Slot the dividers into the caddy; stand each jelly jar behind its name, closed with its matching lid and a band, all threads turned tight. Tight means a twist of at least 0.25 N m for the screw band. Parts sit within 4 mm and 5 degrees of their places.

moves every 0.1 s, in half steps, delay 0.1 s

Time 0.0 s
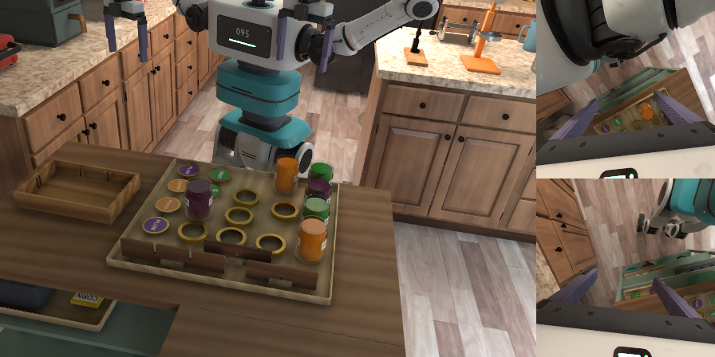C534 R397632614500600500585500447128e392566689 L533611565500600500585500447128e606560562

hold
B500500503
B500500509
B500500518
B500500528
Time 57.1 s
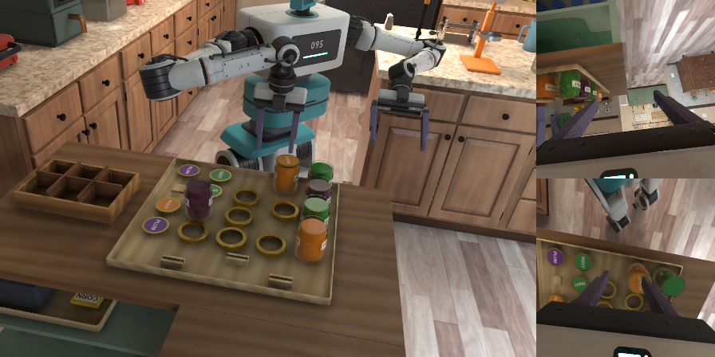C534 R510655524499600500599501483076e434604513 L595650528483547413598500481128e650620647

B464502454
B476501470
R504500497500500500500 B491500488
L506502497
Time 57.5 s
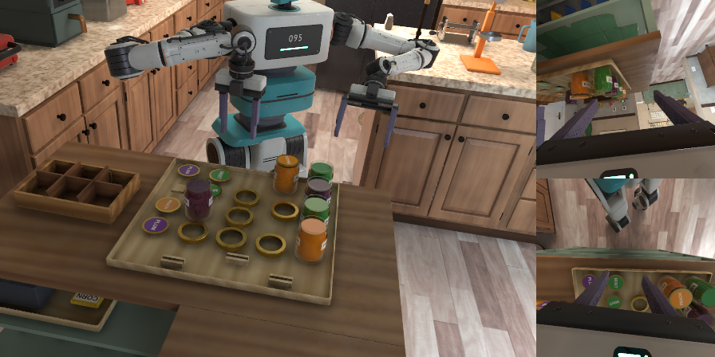C534 R490655539500600500596500472076e417604532 L575649532474547416595500470128e645620643

L506504497
hold
hold
R500500500
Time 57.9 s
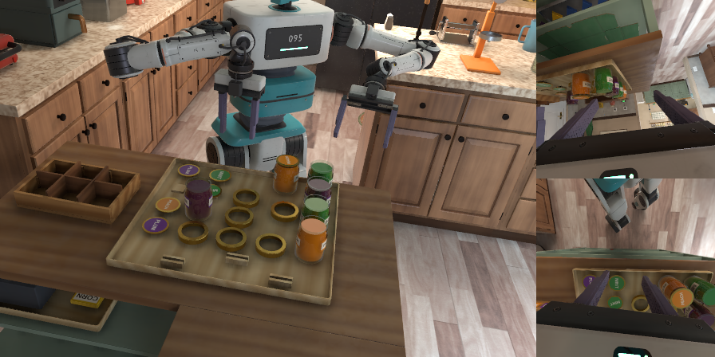C534 R491655538500600500596500472076e418604531 L577649531473547416595500470128e646620643

hold
L500500500
hold
hold
R494510491
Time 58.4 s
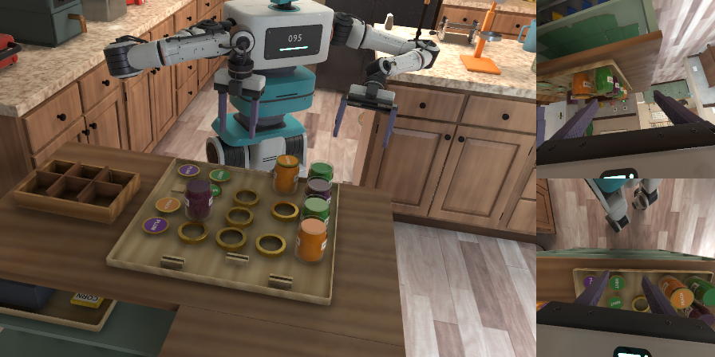C534 R491655538500600500596500472076e418604531 L576649531473547416595500470128e646620643

R487524482
R478544467500498500500
R470560455
R467564451500498500500
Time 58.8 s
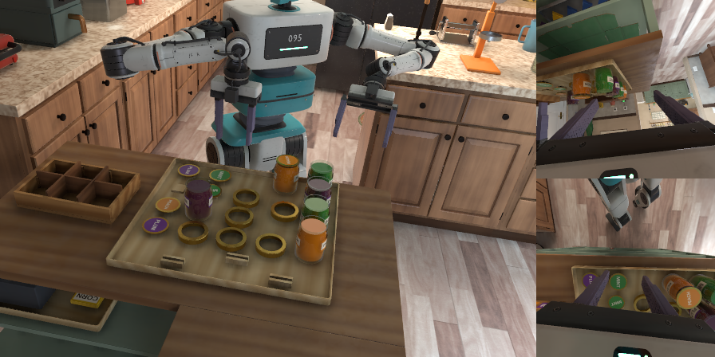C534 R487663532500600500596500473076e412607535 L576649531473547416595500470128e646620643

R468558455
R478542467498498500500
R487526482
R494510491
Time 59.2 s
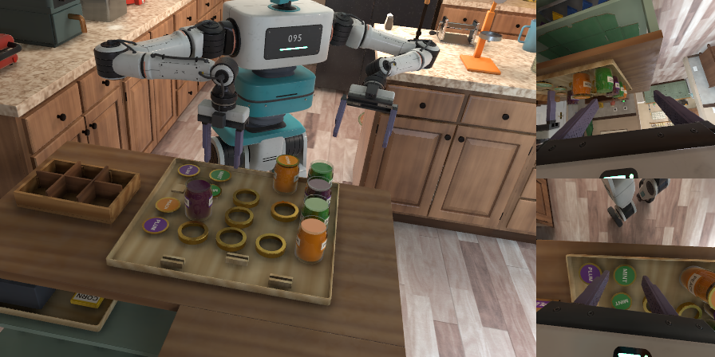C534 R481674524500600501597501474076e408609540 L576649531473547416595500470128e646620643

hold
R500500500
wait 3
R502500500
hold
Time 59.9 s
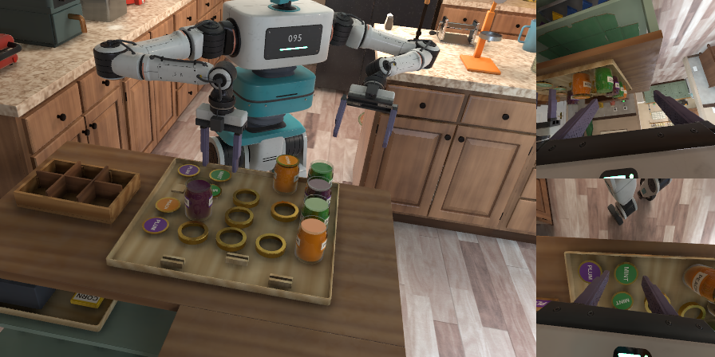C534 R481675523500600500597500474076e408609540 L576649531473547416595500470128e646620643

hold
hold
R502514500
R502528500
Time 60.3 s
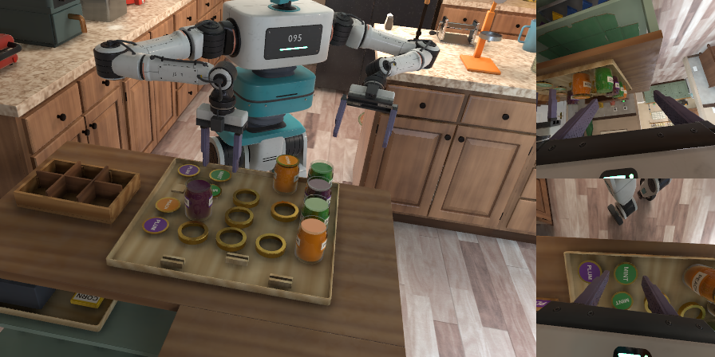C534 R481676523500600500597500474076e408609539 L576649531473547416595500470128e646620643

R502530500
R502526500500500498483
R500516500
hold
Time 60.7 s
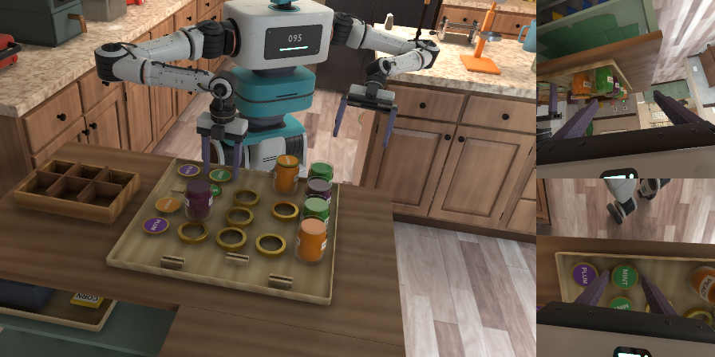C534 R481681523500600500597500474076e408610540 L576649531473547416595500470128e646620643

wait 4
R500500500500500500496
hold
hold
R500480500
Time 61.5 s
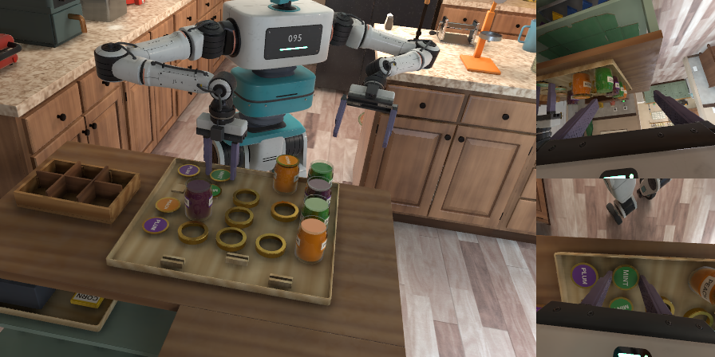C534 R481682523500600500597500474062e408610540 L576649531473547416595500470128e646620643

R502456500
R516428497
R533410494
R567424486e568486439
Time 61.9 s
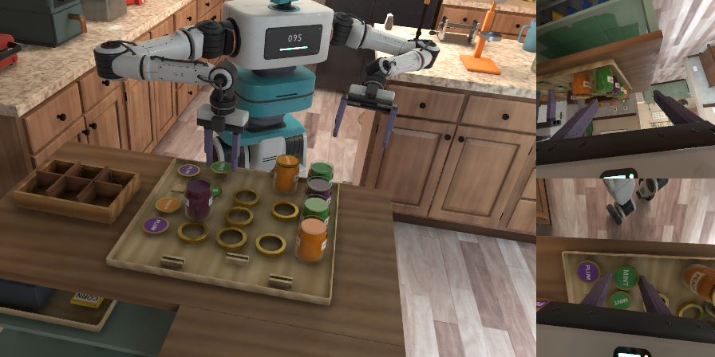C534 R484669522501600500597499474062e411608536 L576649531473547416595500470128e646620643

R598450478e600488425
R615464475e617492426
R618470477e618490442
R618472477e618486457
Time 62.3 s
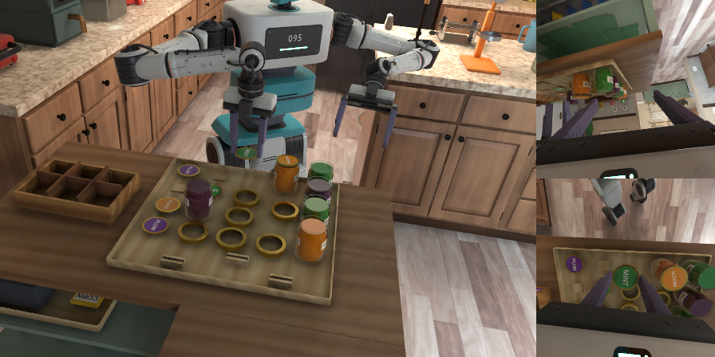C534 R506658518500600501597501474062e436606521 L577649531474547416595500470128e646620643

R614474478e610486468
R598480480e592488481
R574492483e572488491
R543512488
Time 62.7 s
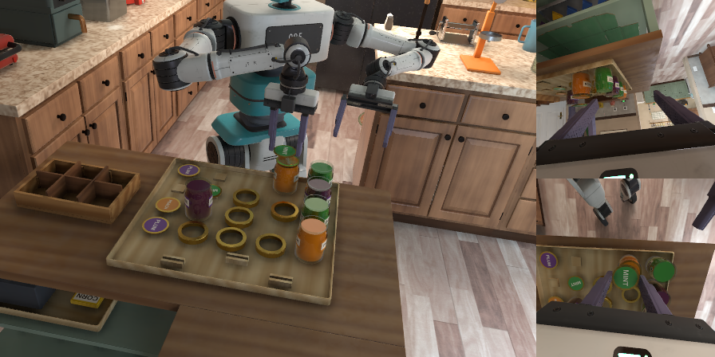C534 R528653513499600501597501474062e457603516 L577650531474547416595500470128e646620643

R517524495
R504518497
hold
hold
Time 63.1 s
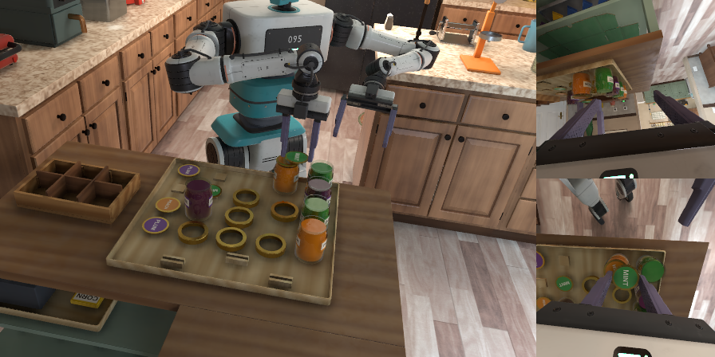C534 R532656512500600500597500474062e459604515 L576649531473547416595500470128e646620643

hold
R514500500
R533502500
R555502500
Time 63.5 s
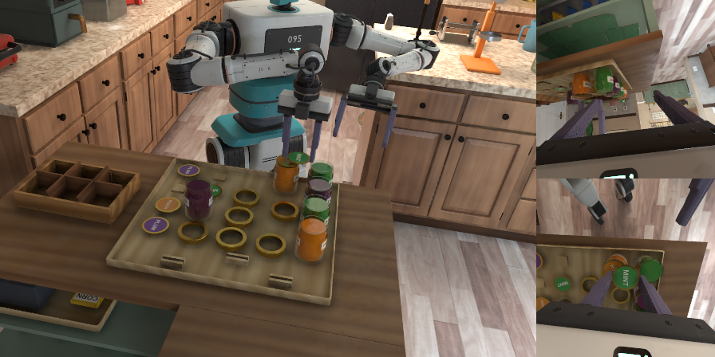C534 R536657512500600500597500474062e462604515 L576649531474547416595500470128e646620643

R571502499500502500500
R565506499
R544512498
R522516500
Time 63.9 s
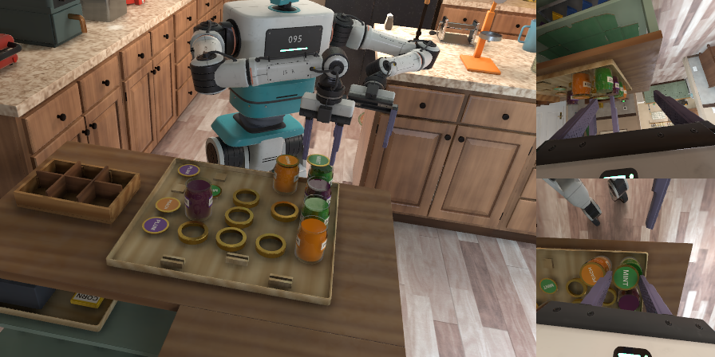C534 R549658512499600501596501473062e475604516 L577650531474547416595500470128e646620643

R506514501500502498510
R500510500
R500504498500500500500
R500502500
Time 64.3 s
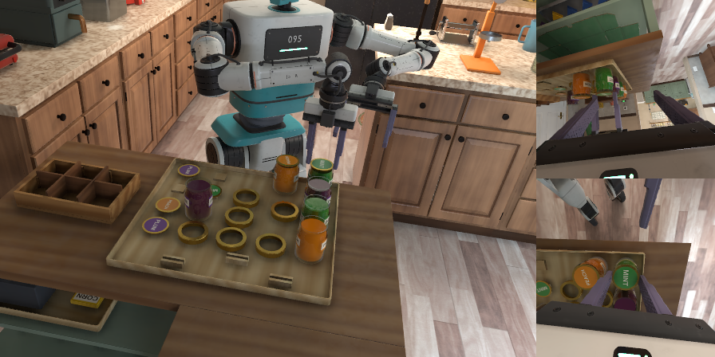C534 R550660512500600500596500473070e476606516 L576649531473547416595500470128e646620643

hold
hold
hold
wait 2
R498484500
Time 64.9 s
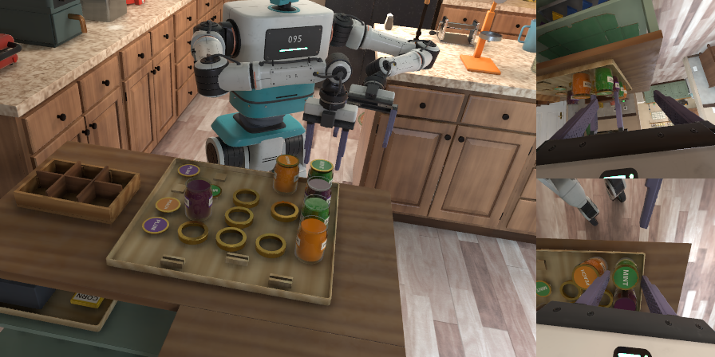C534 R550660512500600500596500473072e476606516 L576649531473547416595500470128e646620643

R490470502500500500504
R462476505
R431490510
R403500515e406502496
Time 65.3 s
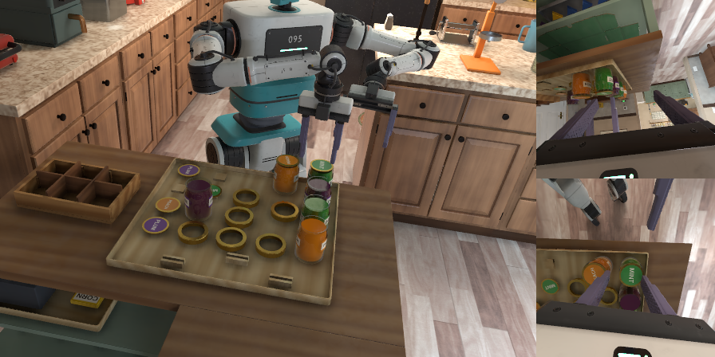C534 R541656513500600500596500473076e468604515 L577649531473547416595500470128e646620643

R389504518e389504504
R383506519e386508512
R382506519e387504524
R379506518
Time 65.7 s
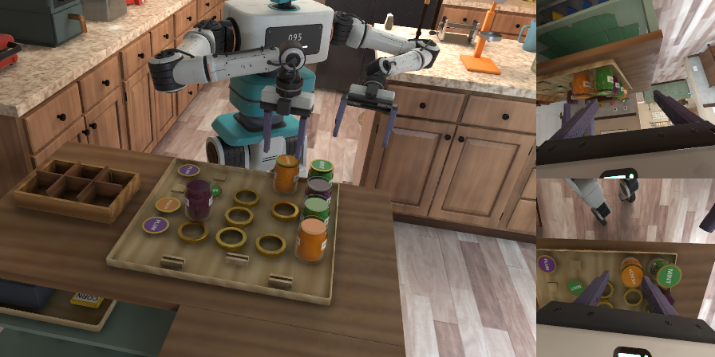C534 R516657517501600500596499473076e442605518 L576649531473547416595500470128e646619643

R379506518500498502500
R382506519
R382506519
R382506519
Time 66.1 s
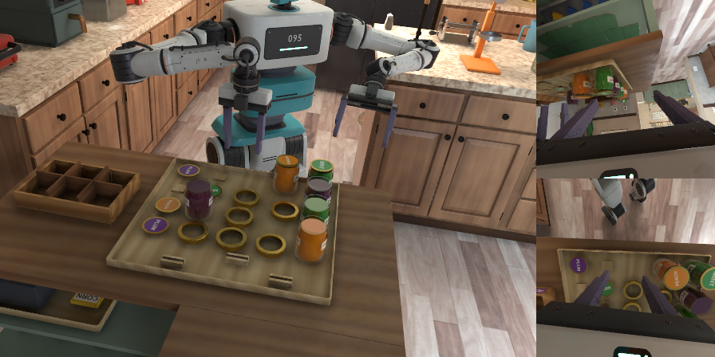C534 R490658521501600499596499474076e416606532 L576649531473547416595500470128e646620643

R382508519
R385512516
R393522517
R423546514
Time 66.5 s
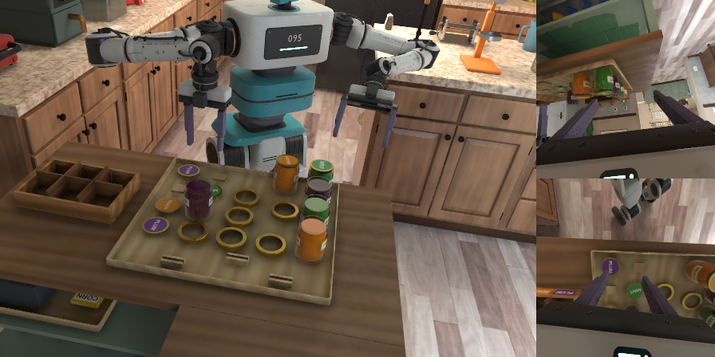C534 R464661526501600500596499474076e396605556 L576649531473547416595500470128e646620643

R454568506
R480562502
R494542501
R500520500
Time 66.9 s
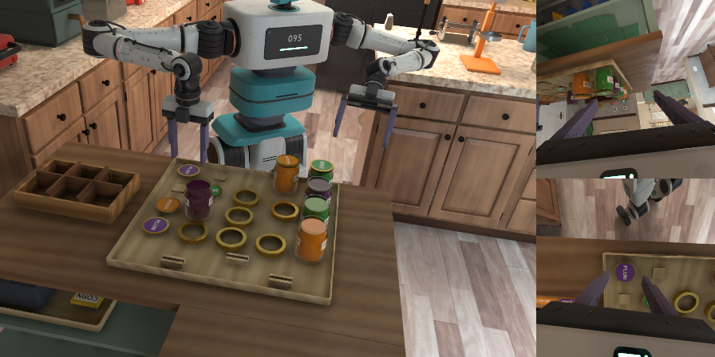C534 R458674527500600500596500474076e393603563 L576650531473547416595500470128e646620643

R500506500
hold
hold
R500514500
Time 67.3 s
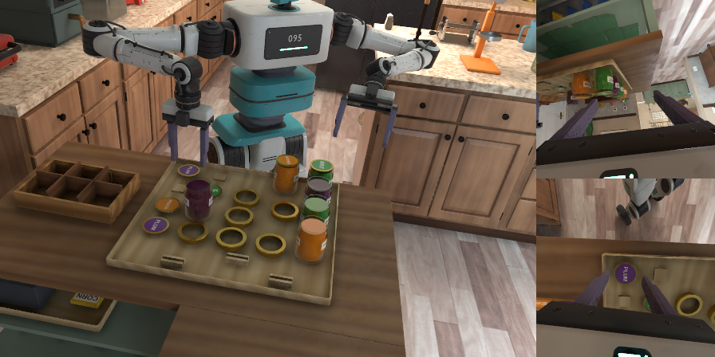C534 R458675527500600500596500474076e393603563 L576649531473547416595500470128e646620643

R500528500
R500530500
R500526500500500500483
R498516500
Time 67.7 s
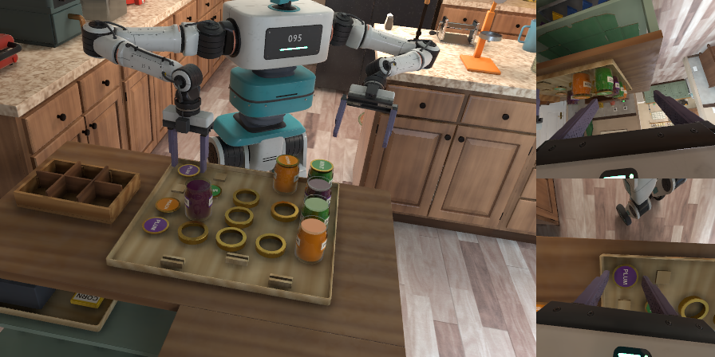C534 R458681527500600500596500474076e393603563 L576649531473547416595500470128e646620643

hold
hold
hold
hold
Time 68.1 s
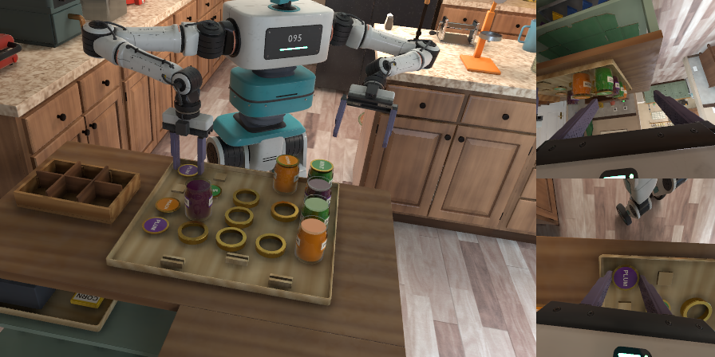C534 R458681527500600500596500474062e393603563 L576649531473547416595500470128e646620643

hold
R500500500500500500496
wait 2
R506490499
R517478493
R545472478
R571472465
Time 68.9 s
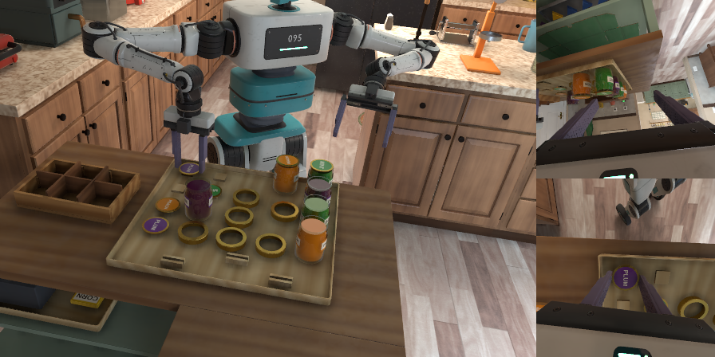C534 R461678526500600500596500473062e395605557 L576649531473547416595500470128e646620643

R590472458
R597470452e578514401
R601468451e587504407
R601466451
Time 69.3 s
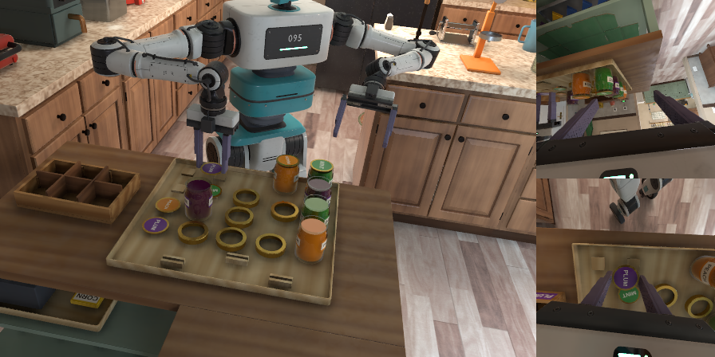C534 R481671516500600501596501474062e412608535 L576649531474547416595500470128e646619643

R601466451
R601468451
R601468451
R599468452
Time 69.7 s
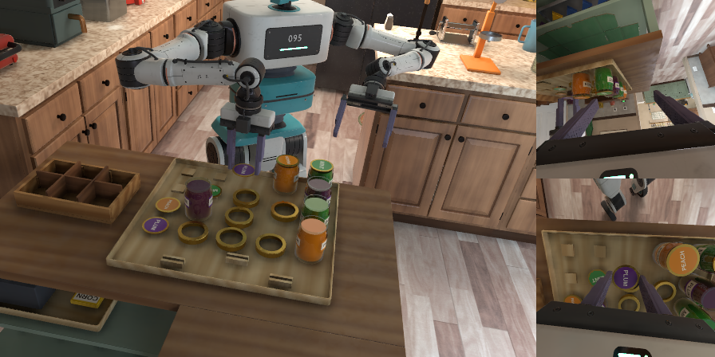C534 R504664505499600501596501474062e435608521 L576649531474547416595500470128e646620643

R594470455
R584472459e588480480
R563480468
R539488481
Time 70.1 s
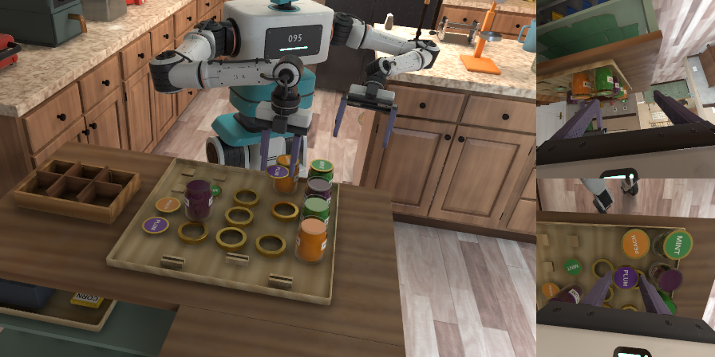C534 R524657495499600501596501474062e455604516 L576649531474547416595500470128e646620643

R514496489
R503498495 L500500500
hold
hold
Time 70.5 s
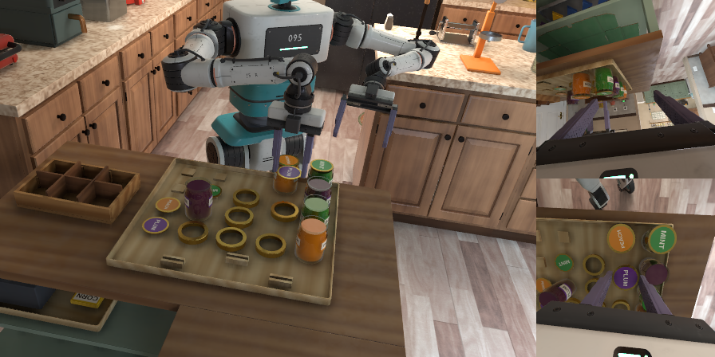C534 R527656493500600500596500474062e457604516 L576649531473547416595500470128e646620643

R514502500
R534502496
R562502493
R581502490500498500500
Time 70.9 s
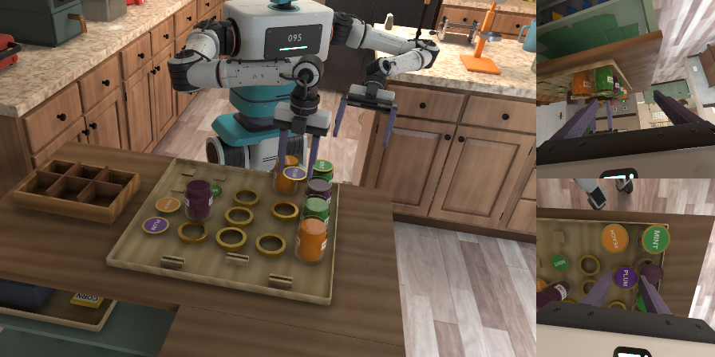C534 R535657492500600501596500474062e465604515 L576649531474547416595500470128e646620643

R571506489
R552510493
R526514497
R508516499498500498510
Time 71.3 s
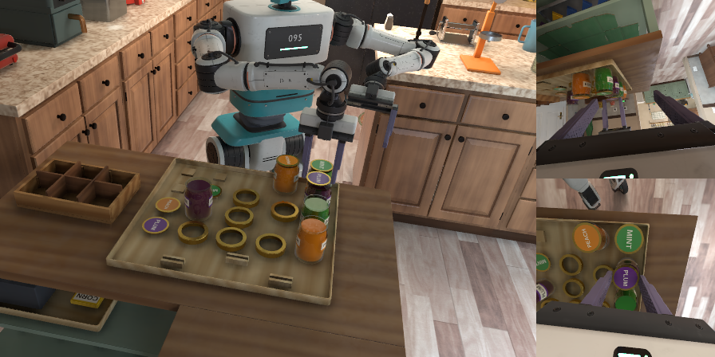C534 R546659491499600501597501474062e477604516 L577649531474547416595500470128e646620643

R502510498
R500504500
hold
hold
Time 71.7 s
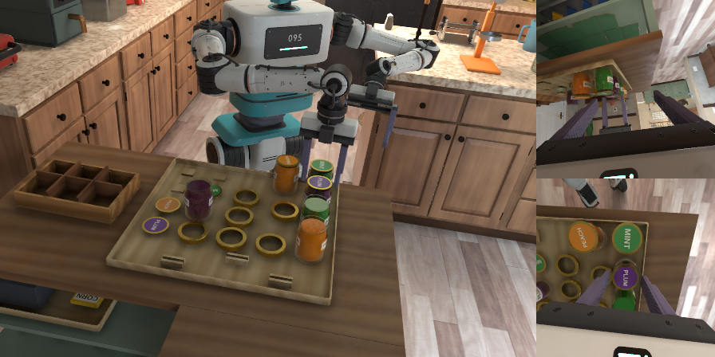C534 R546660491500600500597500474072e477605516 L576649531473547416595500470128e646620643

hold
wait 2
R500482500
R494468501500500500504
R474472505e479482496
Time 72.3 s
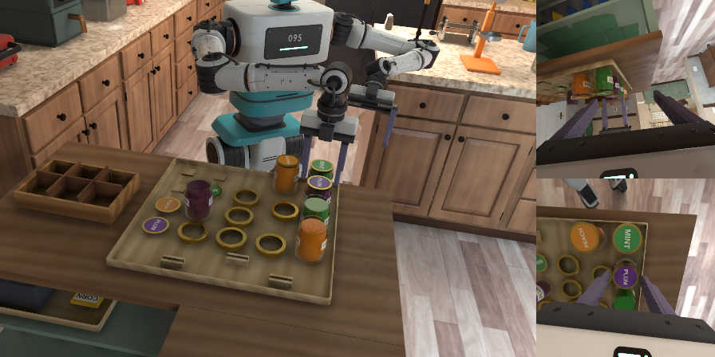C534 R546657491500600500597500474072e476603516 L577650531473547416595500470128e646620643

R450488507e448492495
R423510512e416506495
R401526516e394518499
R390532520502498500500
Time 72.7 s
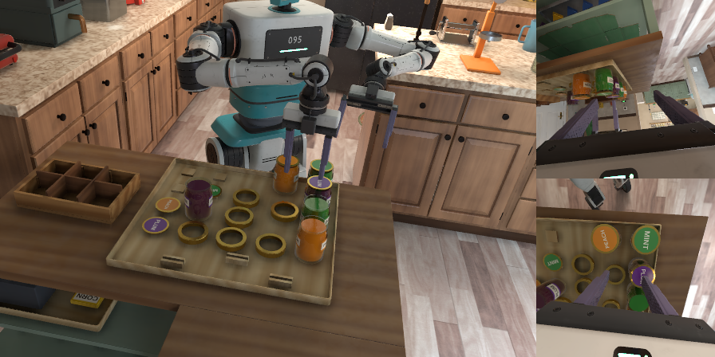C534 R530658493500600499597499474076e459604515 L577649531473547416595500470128e646620643

R388536520
R389536518502498502500
R389536518
R388534520
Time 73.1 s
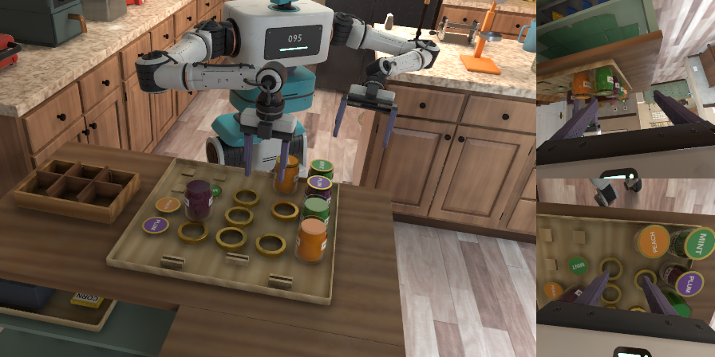C534 R505666498501600499597499476076e434608521 L577650531473547416595500470128e646620643

R390534520
R396532519
R405530515502498502500
R431522510
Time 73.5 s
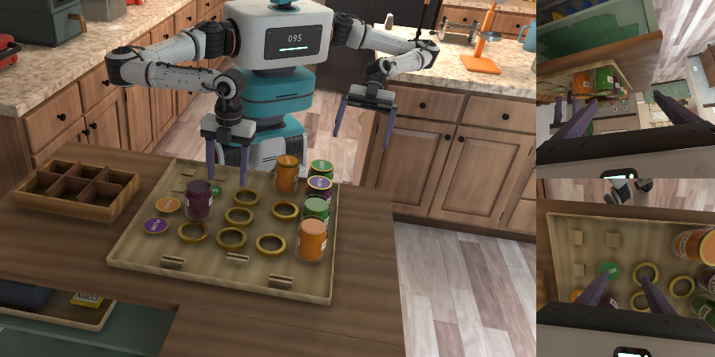C534 R482673502500600500597500476076e414610534 L576649531473547416595500470128e646620643

R459512507
R480506504
R494502501
hold
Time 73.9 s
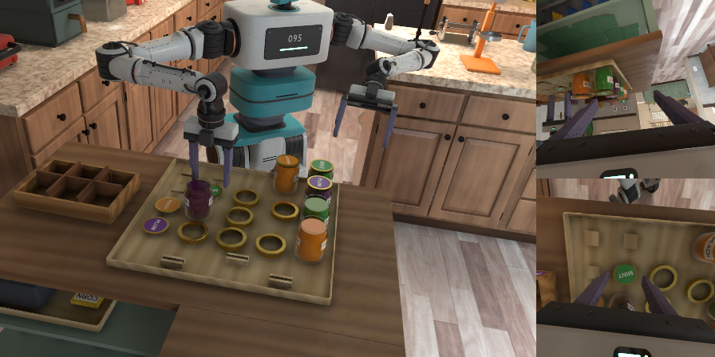C534 R476675503500600500597500477076e410609538 L577649531473547416595500470128e646620643

hold
R500514500
R498530500
R498532500
R500524498498500500483
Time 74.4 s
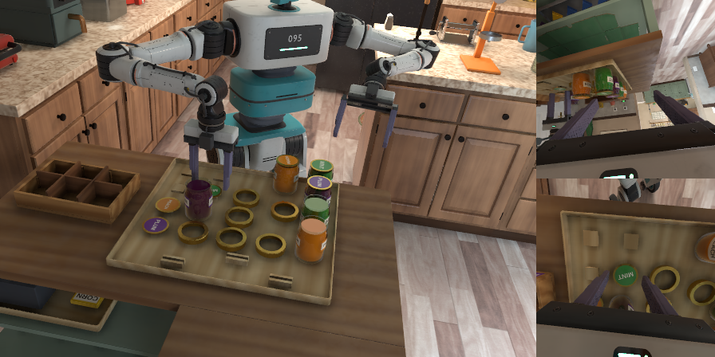C534 R476679503500600501597500477076e410610538 L576649531473547416595500470128e646620643

R500514500
R500506500
hold
R500500500
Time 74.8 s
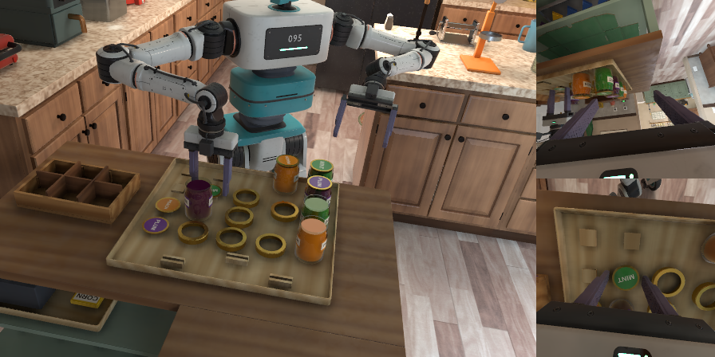C534 R476682503500600500597500477066e410611538 L576649531473547416595500470128e646620643

hold
hold
R500500500500500500496
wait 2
R504482497
R511464494
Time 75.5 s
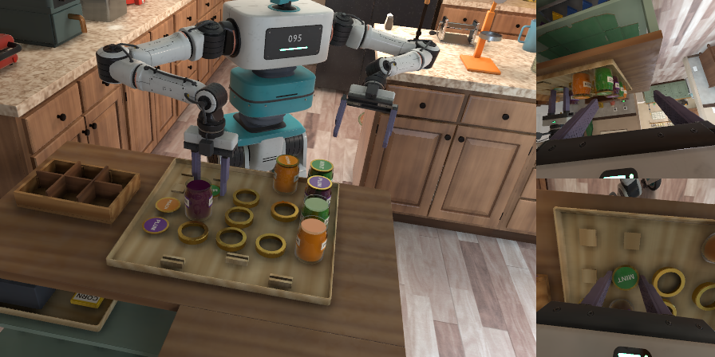C534 R476681503500600500597500477062e410610538 L576649531473547416595500470128e646620643

R539458477e531494470
R566460458e560492449
R585458444
R595456440
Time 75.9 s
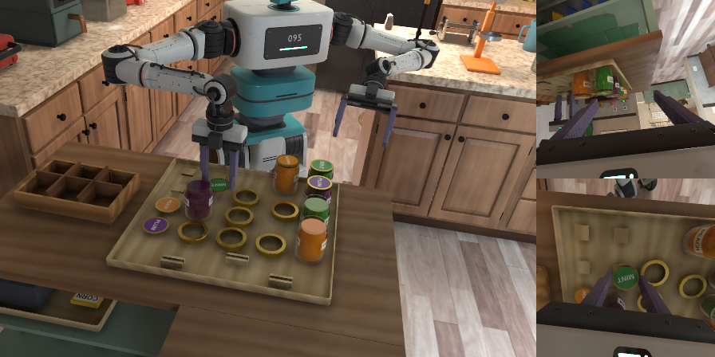C534 R486672496500600500597501477062e423609528 L577649531474547416595500470128e646620643

R599456438
R599458438
R593460441
R586462446
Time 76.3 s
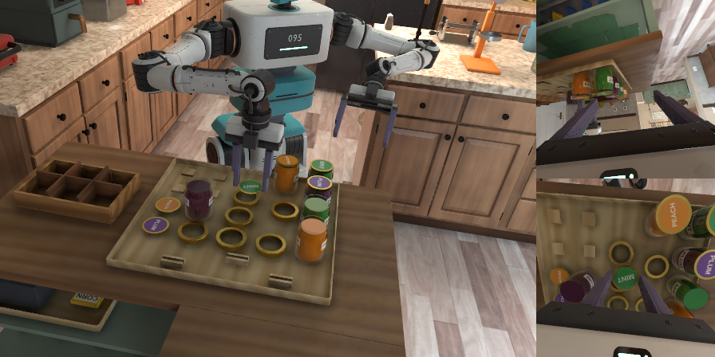C534 R508662482499600501597501477062e447607517 L577650531474547416595500470128e646620643

R564470458e577474488
R540482473
R516492487
R503500495
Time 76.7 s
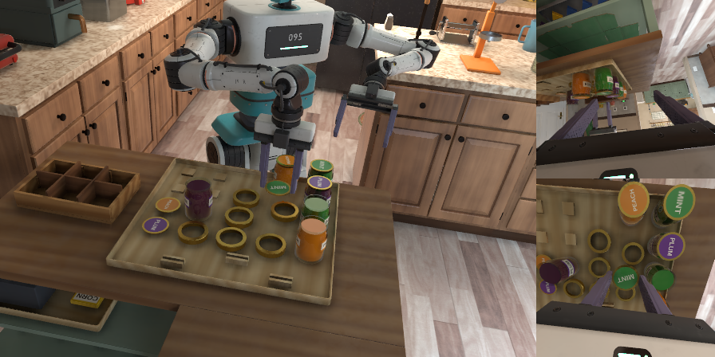C534 R521657475499600500597501477062e459603515 L576650531473547416595500470128e645619643

hold
hold
hold
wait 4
R517500495
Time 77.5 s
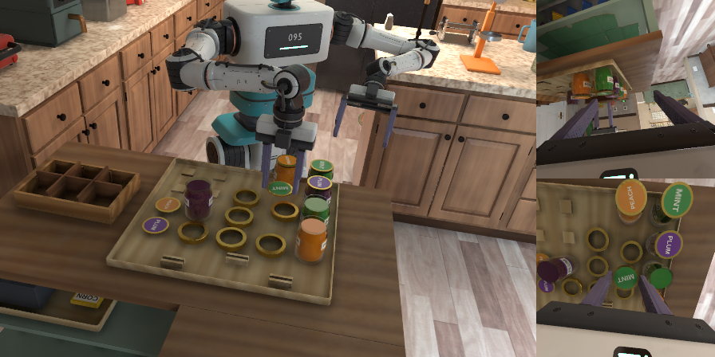C534 R521657474500600500597500477062e459603515 L576649531473547416595500470128e646619643

R539500491500498500500
R569500486
R588502482500498500500
R582506483498496500500
